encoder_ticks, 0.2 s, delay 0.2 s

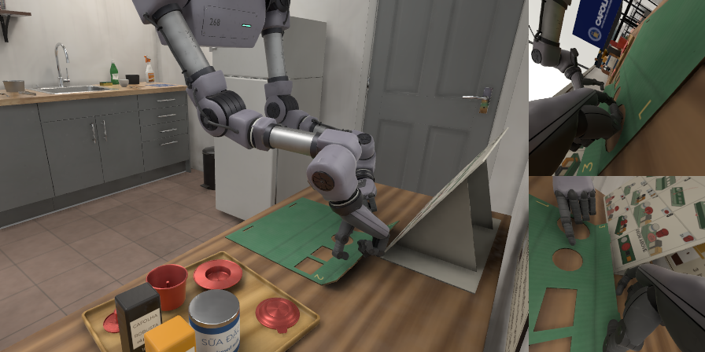R joints 23 -11 65 12 -67 -57, 559 -122 27, -1 -14 -99, 58 81 -12, 26, tips 15 18 108, 23 74 110, 5 44 74, -11 40 66, -27 38 60. L joints 6 -2 76 60 -62 -114, 487 84 -7, 48 -26 -84, -4 95 -32, 0, tips 33 -78 95, 27 -112 120, 5 -40 64, -11 -38 59, -27 -36 55. Torso joints 573. Base. Camera 789 -737 435, -58 74 -34, 78 63 3
2311,1926,2782,2190,1289,1404,26,15,18,108,23,74,110,5,44,74,-11,40,66,-27,38,60,2118,2027,2911,2730,1345,754,0,33,-78,95,27,-112,120,5,-40,64,-11,-38,59,-27,-36,55,573,0,0,2048

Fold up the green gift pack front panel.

2282,1962,2818,2386,1249,1349,24,15,18,108,23,71,106,5,44,74,-11,40,66,-27,38,59,2110,2011,2904,2665,1368,756,0,33,-78,95,24,-78,126,5,-40,64,-11,-38,58,-27,-37,55,572,0,0,2048
